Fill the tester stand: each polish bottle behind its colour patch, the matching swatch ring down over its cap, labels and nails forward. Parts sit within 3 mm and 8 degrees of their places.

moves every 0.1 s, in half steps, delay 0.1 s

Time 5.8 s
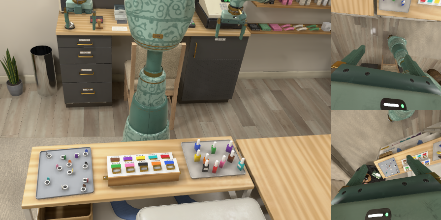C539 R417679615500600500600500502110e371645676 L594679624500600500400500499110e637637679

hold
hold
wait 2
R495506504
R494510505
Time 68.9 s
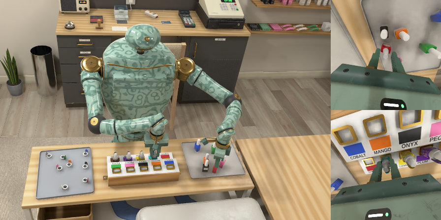C539 R514803535500600500401500483022e440765545 L591803527500600500528500596032e609756598

hold
hold
hold
R496486502500502500500 L495486503500504500500
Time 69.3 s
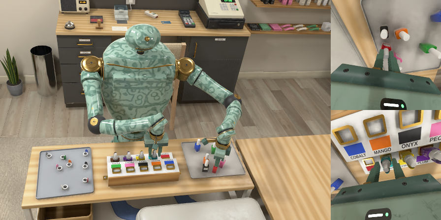C539 R514803535500600500401500483034e440766545 L591803527500600500528500596014e608756598

R496462502500504500500 L495464503500510500500
R489440501500514500500e529448486 L495436503500518500500
R479428497500526500500e518436481 L492414502500524500500
R461436487500534500500e497438479 L476406505500528500500
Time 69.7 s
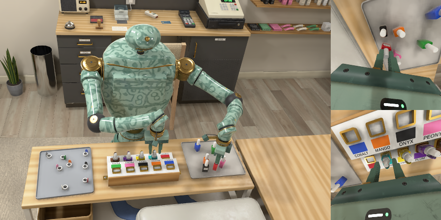C539 R514796535500600500401500488034e439760542 L591796527500600500535500593014e609752597

R438458476500538500500 L451412509500532500500
R424480469502538499500 L426432512500532500500
R419496467502538499500 L407456515500532500500
R419506467500538500500 L398478517502534499500
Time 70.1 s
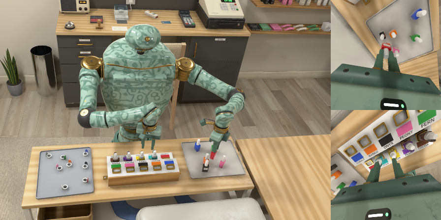C539 R503786530500600500401500515034e428750538 L582779529500600499555500583014e609743593

R420512467500538500500e463502502 L394494519503536501500
R421514468500538500500e466504503 L394504519501536502500
R419516469500538500500e467502504 L394512519501536502500
R419516469500538500500e467498504 L394520519500536500500
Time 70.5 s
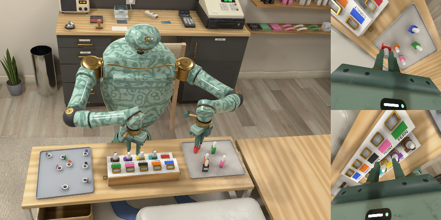C539 R487787523501600500409501542034e412750538 L562776533500600500575500566014e604742585

R419514467500538500500e469496505 L396526518500534500500
R419514469500538500500e474498506 L402536517501532502500
R421514468502538499500e477498507 L410548516501532502500
R421516468502538499500e481498507 L427558514501532502500
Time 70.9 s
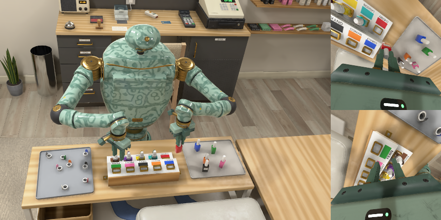C539 R470790515500600499425501566034e398751542 L540782536501600500589499545014e594747575

R421514468500538500500e483496506 L451562509498530501500
R421516468500538500500e486498507 L475552507498526501500
R424518469500538500500e489500505 L489532505500520500500
R424526469500538500500 L495516503500514500500
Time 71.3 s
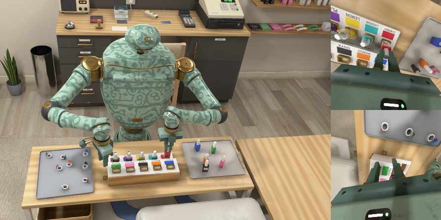C539 R453793508501600500447500585034e387752547 L530794538500600500597500524014e586759573

R425534471500538500500
R437544474500538500500
R451556481500538500500
R468554488498536501500
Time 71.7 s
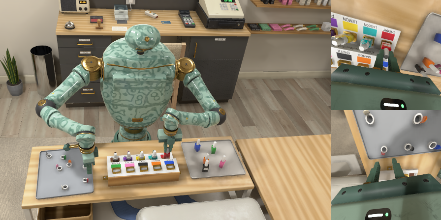C539 R438800502500600500473500596034e380754552 L529796538500600500598500518014e586761574

R485540496498532501500
R494522501500522500500
hold
R499504503499502498500
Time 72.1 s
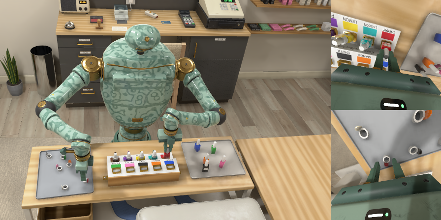C539 R434808500500600500496500600034e379757553 L529796538500600500598500518014e586761574

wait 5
R497504504
hold
hold
hold
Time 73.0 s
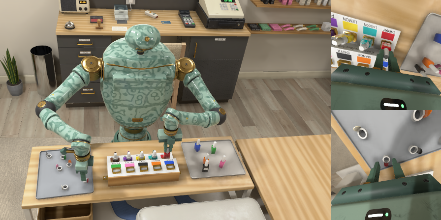C539 R435808500500600500497500600034e379757554 L529796538500600500598500518014e586761574

R497510504 L497502499
R496518506 L496506497
R495530504 L496510500
R496538502 L496514502
R497532504 L496514502
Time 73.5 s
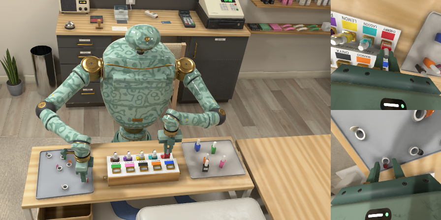C539 R434811500500600500497500600034e379758554 L530798538500600500598500518014e586762574

R497520504 L496514500e506528522
L495510503
L496506502
hold
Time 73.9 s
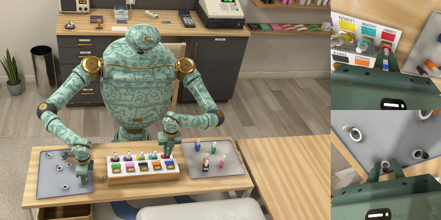C539 R434816501500600500497500600034e380760555 L530801538500600500598500518014e585766575

hold
hold
R498502501500500500466 L496500502500500500518
hold
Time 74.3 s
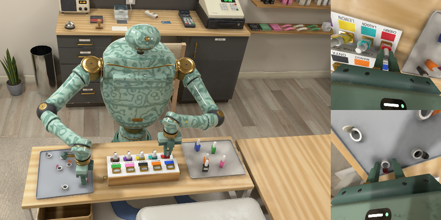C539 R434816501500600500497500600034e379760555 L530801538500600500598500518016e585766576

hold
hold
R497490504500494500500 L495486503500494500500
R500466504500482500500 L495460503500482500500
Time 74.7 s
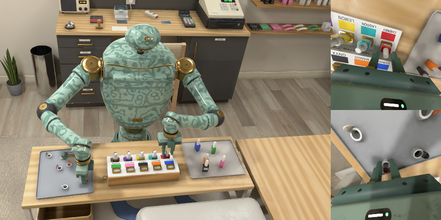C539 R435815501500600500496500600022e380760555 L530801538500600500598500518032e585766576

R511444508500472500500 L504442505500472500500
R526432514500466500500 L520438510500466500500
R545434521500462500500 L542450518500462500500
R558442526500462500500 L558470524500462500500
